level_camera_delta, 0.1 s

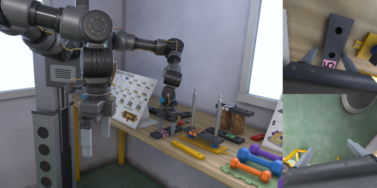R -105 293 627, 0 100 0, 24 0 97, 110. L 153 532 1306, 0 100 0, 67 0 -74, 78. Base. Camera 1308, 1 25 97, 100 -3 0

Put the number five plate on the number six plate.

R500500500 L499501500500500500460
